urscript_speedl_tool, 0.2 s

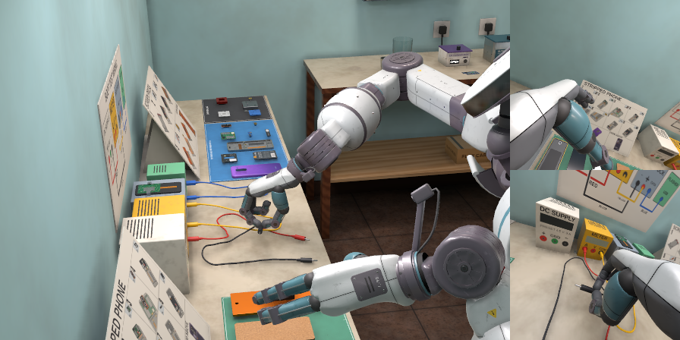R -12 837 1439, -15 98 -13, -95 -10 29, 0, tips 24 47 133, 28 67 136, 8 55 85. L 56 568 797, -42 57 70, 86 0 52, 119, tips 21 14 152, 30 -130 154, 6 -130 154. Base. Camera 891, -1 42 91, 100 3 0

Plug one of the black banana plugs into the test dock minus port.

speedl(in_tool([-0.056, 0.071, -0.009, -0.14, -0.14, 1.05]), a=5) # right
rq_move(255) # right
set_thumb([0.000, 0.000, 0.000]) # right
set_index([0.000, 0.000, 0.000]) # right
set_middle([0.000, 0.000, 0.000]) # right
speedl(in_tool([0.000, 0.000, 0.000, 0.00, 0.00, 0.00]), a=5) # left
rq_move(0) # left
set_thumb([0.000, 0.000, 0.000]) # left
set_index([0.000, 0.000, 0.000]) # left
set_middle([0.000, 0.000, 0.000]) # left
set_base([0.000, 0.000, 0.00])
